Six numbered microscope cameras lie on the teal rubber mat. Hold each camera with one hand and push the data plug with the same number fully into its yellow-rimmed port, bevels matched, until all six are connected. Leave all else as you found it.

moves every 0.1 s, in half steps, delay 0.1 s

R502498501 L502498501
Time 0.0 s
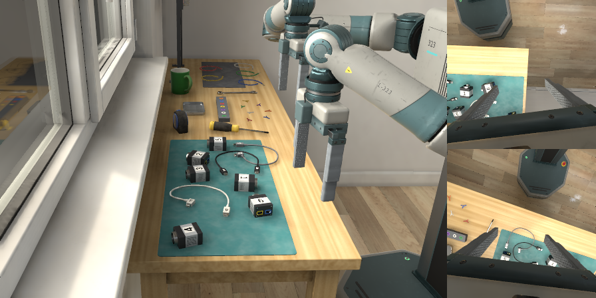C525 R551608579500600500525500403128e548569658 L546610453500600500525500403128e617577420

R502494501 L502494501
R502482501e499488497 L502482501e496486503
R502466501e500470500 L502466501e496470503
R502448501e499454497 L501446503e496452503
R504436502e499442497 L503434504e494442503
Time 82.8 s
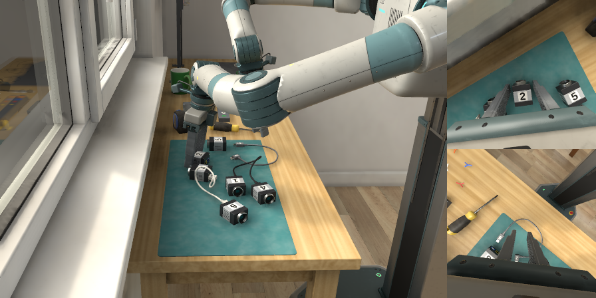C525 R531636575520597514557500418030e514538643 L481651554487599504531500595062e521574473

L503500499500500500460
L501500498500500500460
L501500498500500500490
L501500498500500500490
L501500498500500500490
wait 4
R502494517 L501494498
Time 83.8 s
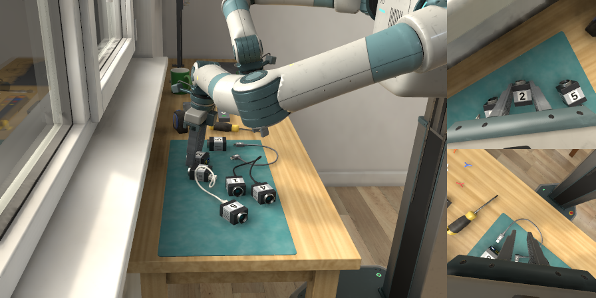C525 R531636575520597514557500418030e514538643 L481651554487599505531500595043e521574473

R501490537500502500500 L501486498500498500500
R499486554 L503478499500492500500
R499484558 L506474501501480498500
R501486546 L511478501500458496500
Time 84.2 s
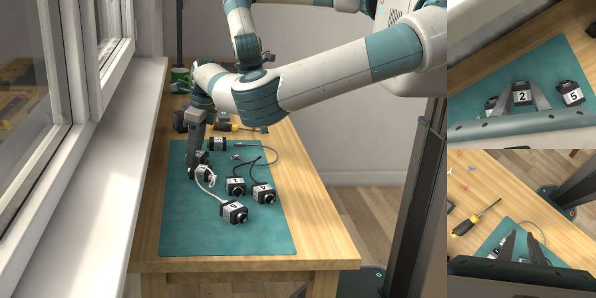C525 R531635580520597514556500417030e516538648 L481650554487599504529500596043e521573473

L515484501500436496500
L519492503500416496500
L521496502500404496500
L523498503499398497500
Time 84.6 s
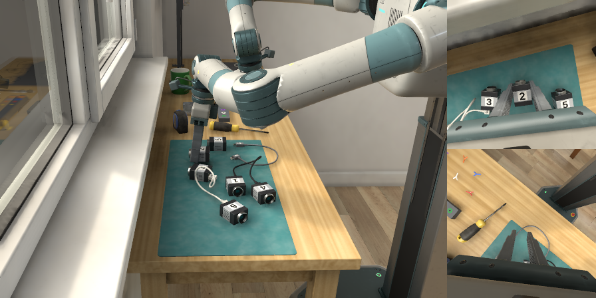C525 R530633584520597514556500417030e519536654 L482648555488599500497499600043e521574474

L523496503498394499500
L523496503497394501500
L523496503496394503500
L521498502496400503500
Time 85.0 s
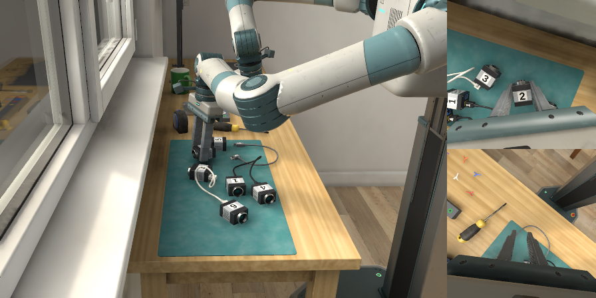C525 R530633585520597514556500417030e519536654 L486648555491599494446500584043e522578479

L520500501495408504500
L517508502496430503500
L512516499496452503500
L507518499499474502500
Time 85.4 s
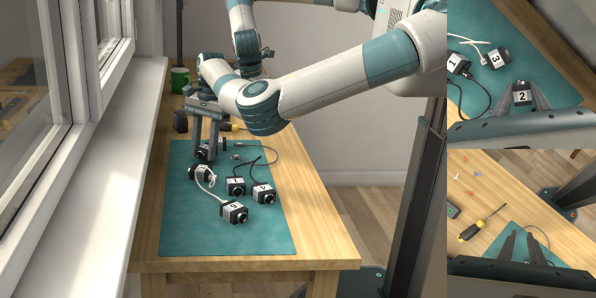C525 R530633585520597514556500417030e519536654 L488649556494599488414501551043e524582484

L504518500499488502518
hold
hold
hold
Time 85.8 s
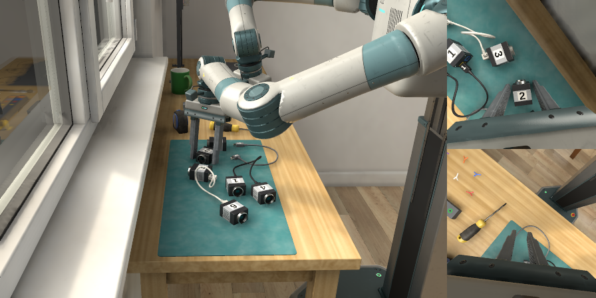C525 R530633585520597514556500417030e519536654 L489651556494599487410500544061e525584486

hold
hold
R491498486 L503498499509500496500
R479500471 L503496499520500492500e502502467
R457502439 L504492500539500482500
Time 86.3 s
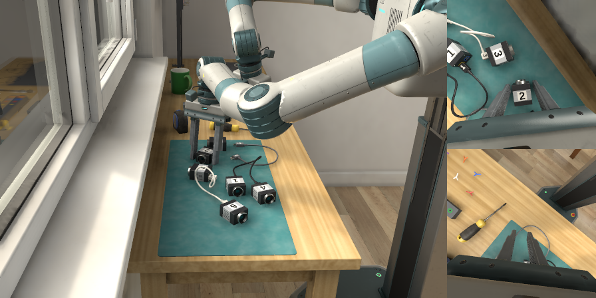C525 R530633584520597514556500417030e519536653 L489651556495599488410500544061e525585486

R437504413e464506413 L504486502554500474500
R425506398 L505482503570500466500
R425508398 L504478505576500463500
R442514420 L503474504580500463500
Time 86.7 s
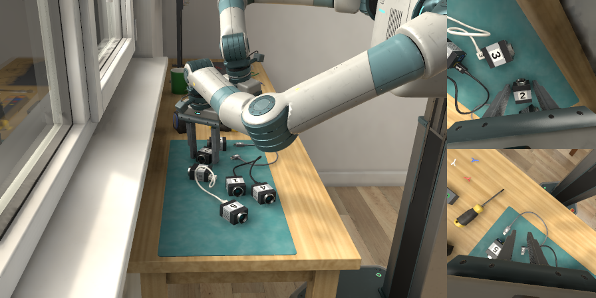C525 R521634572521597514556500417030e514537643 L489650556508599515410501544061e527587475

R463518447 L503472504577500466500
R483520473 L503474504565500471500
R493518487 L501480503550500479500
L502486501
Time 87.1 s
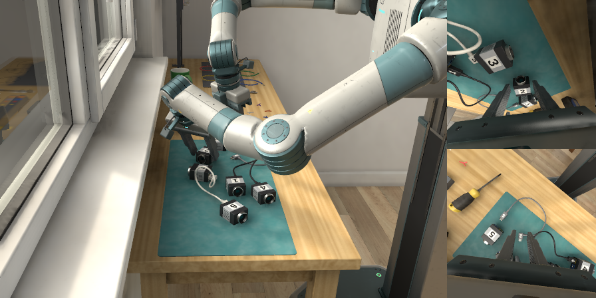C525 R514637564521597514556500417030e511540633 L490646557526583550411501545061e533595465

hold
hold
L502498501503500499500
hold
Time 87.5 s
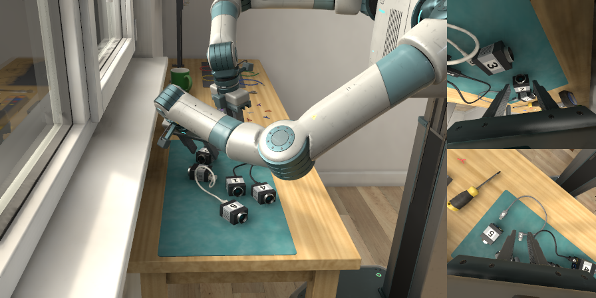C525 R514638563521597514556500417030e511541632 L490645557529577557411500545061e535597463

L502498501
R502500501499502502500 L503500499
R503510499 L503508499
R503522499499504502500 L503516499
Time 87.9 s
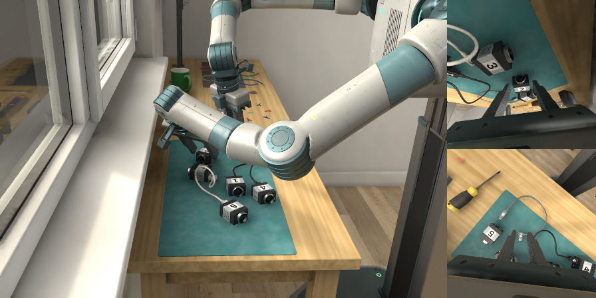C525 R514638563520597514556500417030e511541632 L489646557529577558411500545061e535597464

R504536500 L504522502
R503546499 L504522502
R503548499500502500500 L502518501
R503542499
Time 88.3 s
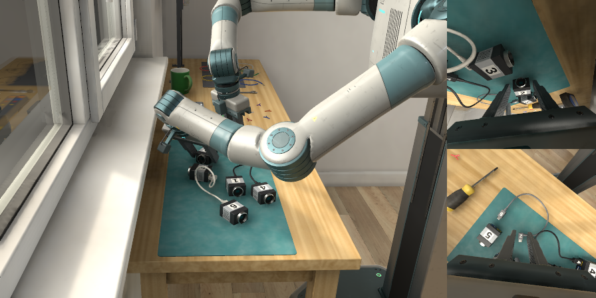C525 R514644563520597513555500416030e511544632 L490649557529576558411500545061e536598464

R503532499 L501506498
R503522499
hold
hold
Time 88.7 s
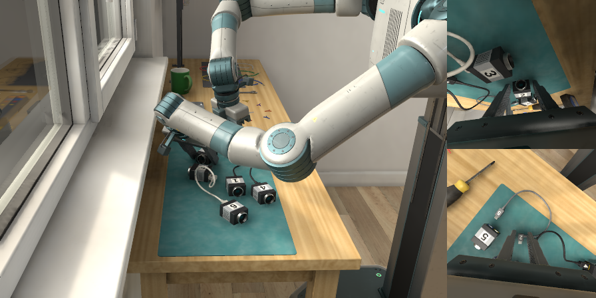C525 R514649563520597513554500416030e511548631 L490650557529576558411500545061e536599465

hold
R502500501500500500470 L503500499500500500460
L503500499500500500460
L503500499500500500460
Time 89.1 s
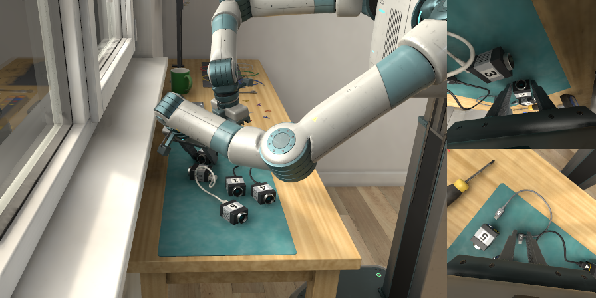C525 R514649563520597513554500416015e511548631 L490650557529576558411500545043e536599465

L502500501498500499490
L502500501500500500490
L502500501499500502490
hold
R502500501
hold
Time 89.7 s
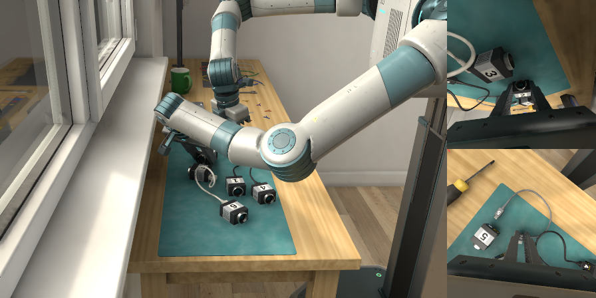C525 R514649563520597513554500416014e511548631 L490650557529576558411500545043e536599465

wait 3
R502490501e498488499 L502488501
R501476503 L503472499
R503458508500492500500 L506450497500504500500
R503444515499482502500 L512432490500508500500
R505442534500462500500 L529438479501520498500
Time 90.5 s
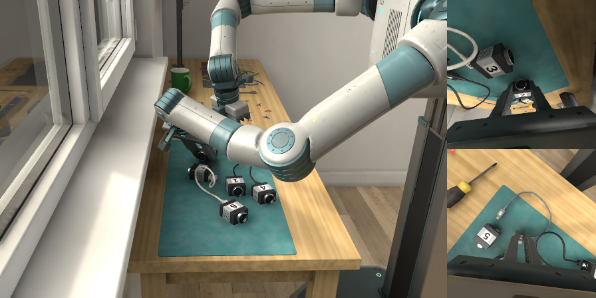C525 R514646564520597513556500417014e511546631 L490646557529577557411500545043e536598464

R504446549502444501500 L544456471501530498500
R500458547503444499500 L550476481501528498500
R495470531503452499500 L545488501501520498500
R490482511 L535494516500510500500
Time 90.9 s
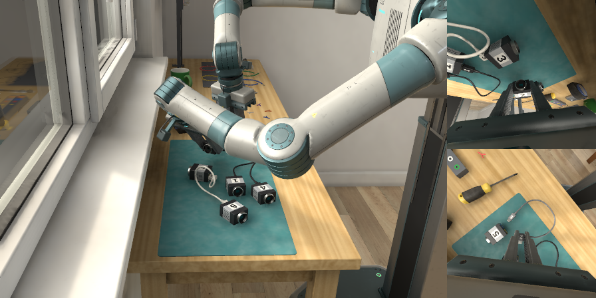C525 R514638570516597518575500433014e512539635 L495640554536577553417500556043e534595462

R490492497500484500500 L526496520
R492496494
hold
L505498503
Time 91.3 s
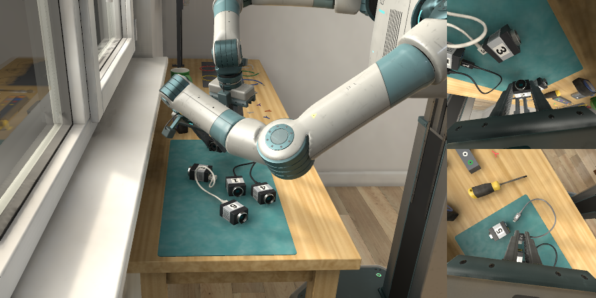C525 R513637570514597519581500441014e511538635 L499639556538577552419500559043e535596462

hold
hold
R503498499
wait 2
R497496494500506500500 L504498497500494500500
R491496486500510500500 L504498497500490500500
R489494483500512500500 L505498496500488500500
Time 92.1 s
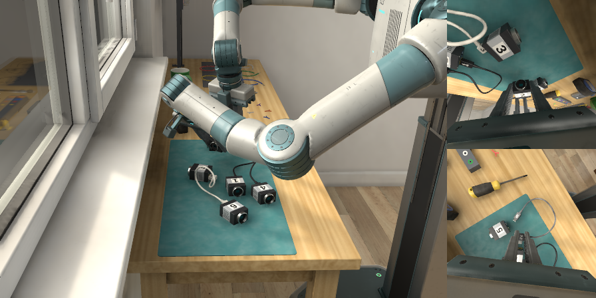C525 R512637570514597519580500440014e511538635 L499639557537577552418500558043e535596462

R490496481 L505496498
R493498487
R497504492
R500506496 L504498502
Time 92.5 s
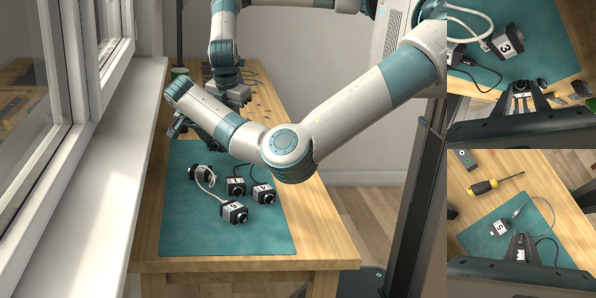C525 R510637567515597519577500437014e511538633 L500639556535577554416500554043e536598460

R503508495
R508502493
R511496492
R512494490499498502500 L503496504503502499500
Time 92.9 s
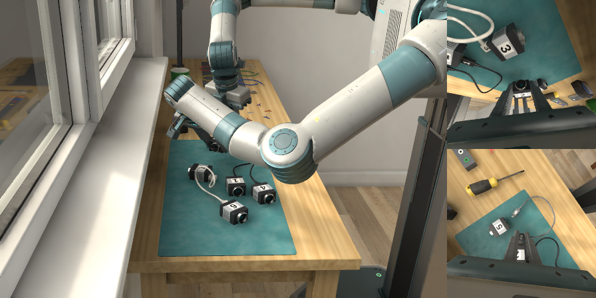C525 R511638567515597519577500436014e511539632 L500640556535577553416500554043e536598460

R509492491500494500500 L502496505503506499500
R503494495500490500500 L500496509502508501500
R496496495498488499500 L501496512502510501500
R494500495498490499500 L501498512499506502500
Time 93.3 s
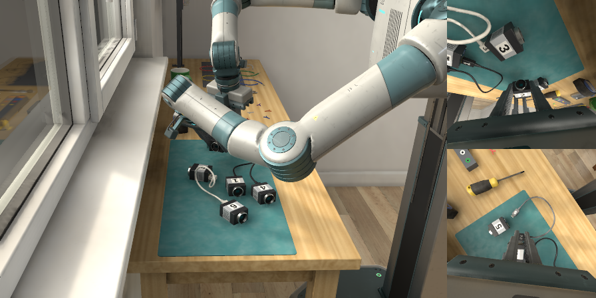C525 R511637567514597520579501438014e510538631 L500639556538576552418501558043e536597461

R492504494497494501500 L503498511500502500500
R495504493496498503500 L506498510503500499500
R495502493494498503500 L506498510505498498500
R497500494492500503500 L508496511508498497500
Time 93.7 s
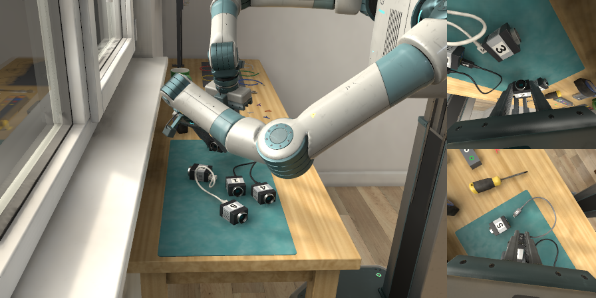C525 R510638567514597521581501441014e510539630 L499640557538577551419501559043e535596463

hold
R497498492
hold
hold
R498496495499500502500 L506494505503500499500
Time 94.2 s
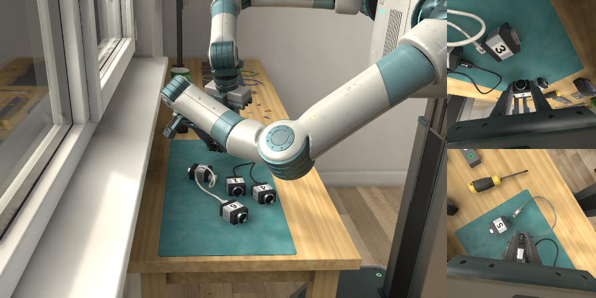C525 R510638567514597519581500441014e511539631 L499640557538576552419500559043e535597463

R501496498500500500510e498492495 L504494502500500500500
R501496498500500500509e499494497
hold
hold
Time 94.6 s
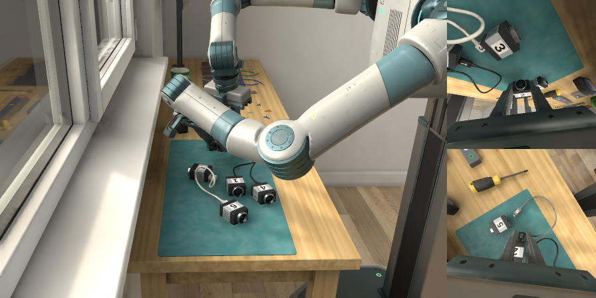C525 R510637567514597520581500441023e510538631 L500639557538576552419500559043e535597463

R504498502
R506494505 L499498497
R509490509 L500498496
R517490520
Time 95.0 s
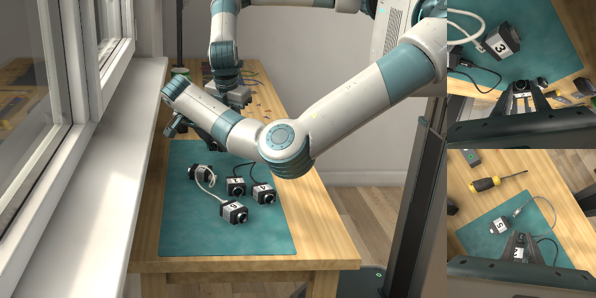C525 R510637567514597519581500441023e510538631 L499640557538576552419500559043e535596463

R524494528
R522504527 L501496498
R515514519
R507514508
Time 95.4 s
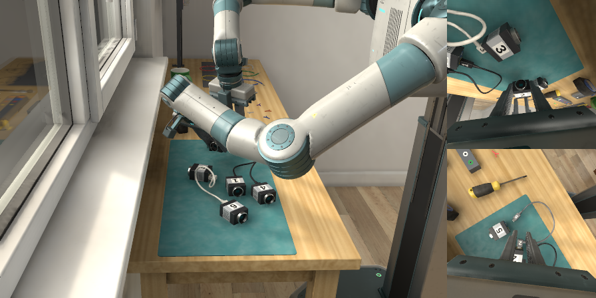C525 R513637571514597519581500441023e511537635 L499639557538576552419500559043e535596463

hold
hold
R503500499500500500477
hold
hold
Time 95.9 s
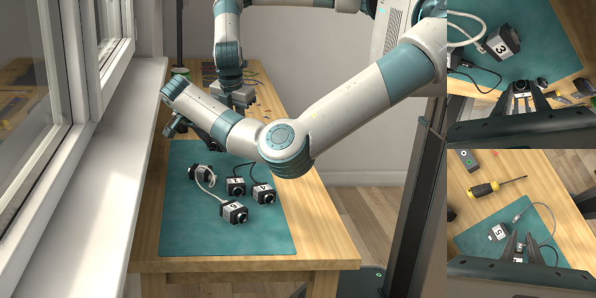C525 R513639571514597519581500441023e512538635 L499639557538576552419500559043e535596463

hold
hold
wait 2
R497498492
R494498486
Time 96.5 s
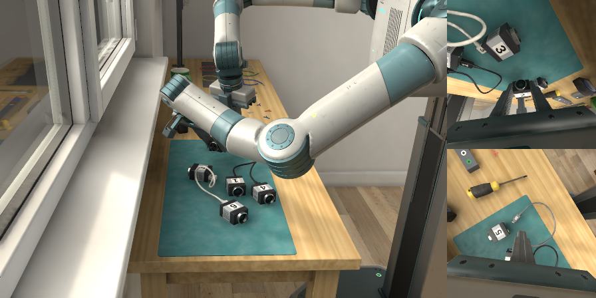C525 R513639571514597519581500441000e512538635 L499639557538576552419500559043e535596463

R491502482
R490506481
R488510480 L504498502
R488508480 L507496508
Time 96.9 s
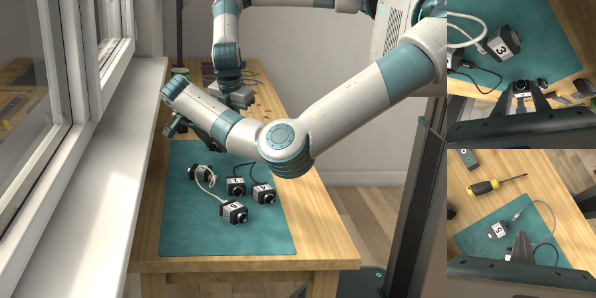C525 R512639570515597520581500441000e511539633 L499640556538577552419500559043e535596463

R488504480 L511494513
R487496482 L514492516
R487490482 L515494519
R489488483
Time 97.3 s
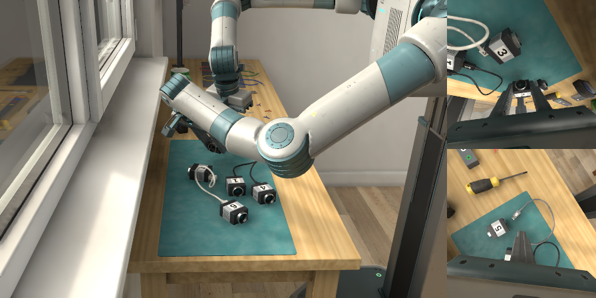C525 R512640569516596521581500441000e510540631 L498640555537578550419500559044e535595462

R491488486 L514496516
R491490486
hold
hold
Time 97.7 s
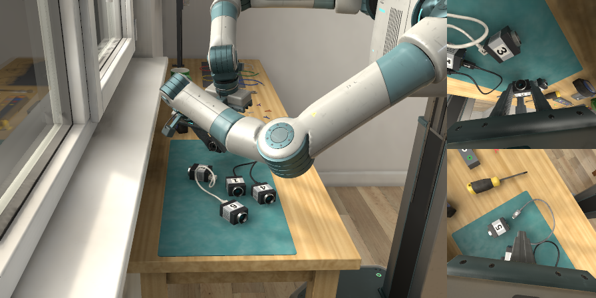C525 R511640568516596521581500441000e510540630 L499639556537578551419500559043e535595463

R498496495495500504528 L508498506
R505498503 L501500498
R511494510 L495502493504492497500
R515486519498500504500 L487508482500484500500
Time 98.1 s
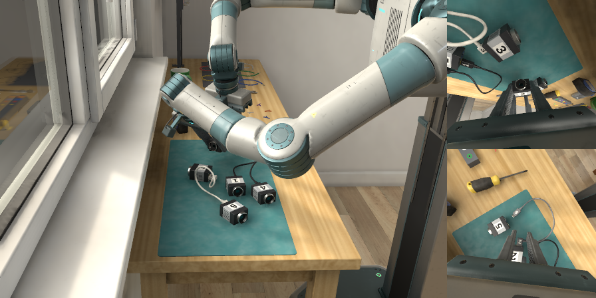C525 R511639567515597520581500441028e510539631 L499639556538577552419500559043e535596463

R516470522498502504500 L483518480500474500500
R517460527497506505500 L483530477500470500500
R518466534494522515500 L487542482502474501500
R515478540491540525503e523478568 L492548489
